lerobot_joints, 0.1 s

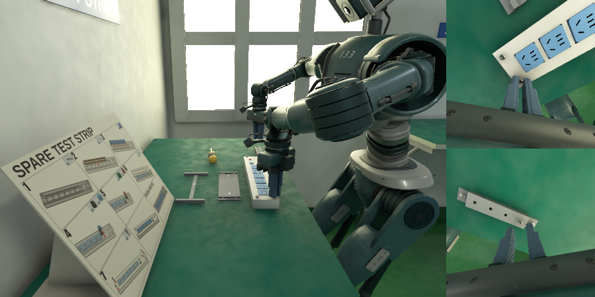R joints 70 92 -90 127 -102 73 -1, 301 -383 62, 0 1 -100, 60 -80 0, 20. L joints 82 46 -105 130 -108 78 41, 313 151 46, 0 1 -100, -72 -70 -1, 7. Torso joints 387. Base. Camera 453 887 402, 0 -96 -30, -100 0 0
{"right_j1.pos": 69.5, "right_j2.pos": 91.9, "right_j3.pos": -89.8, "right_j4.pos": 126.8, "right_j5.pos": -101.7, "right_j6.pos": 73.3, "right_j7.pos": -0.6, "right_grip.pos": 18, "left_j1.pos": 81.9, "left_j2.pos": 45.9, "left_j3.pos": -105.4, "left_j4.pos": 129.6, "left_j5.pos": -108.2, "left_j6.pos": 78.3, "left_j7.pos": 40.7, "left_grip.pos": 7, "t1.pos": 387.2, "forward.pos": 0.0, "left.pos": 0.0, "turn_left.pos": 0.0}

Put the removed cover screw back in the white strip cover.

{"right_j1.pos": 69.4, "right_j2.pos": 91.9, "right_j3.pos": -89.9, "right_j4.pos": 126.7, "right_j5.pos": -101.7, "right_j6.pos": 73.1, "right_j7.pos": -0.7, "right_grip.pos": 18, "left_j1.pos": 84.5, "left_j2.pos": 45.1, "left_j3.pos": -108.7, "left_j4.pos": 129.7, "left_j5.pos": -108.2, "left_j6.pos": 76.1, "left_j7.pos": 11.9, "left_grip.pos": 0, "t1.pos": 388.0, "forward.pos": 0.0, "left.pos": 0.0, "turn_left.pos": 0.0}
